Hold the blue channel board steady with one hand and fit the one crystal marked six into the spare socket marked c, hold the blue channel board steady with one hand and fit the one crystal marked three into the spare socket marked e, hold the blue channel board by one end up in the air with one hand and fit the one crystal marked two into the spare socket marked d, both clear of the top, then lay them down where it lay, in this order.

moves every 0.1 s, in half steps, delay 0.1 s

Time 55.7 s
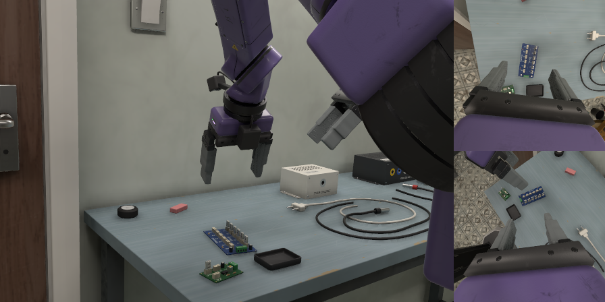C510 R543528459437576487481500598060e661480454 L503544447490591541592492539086e497449355

done
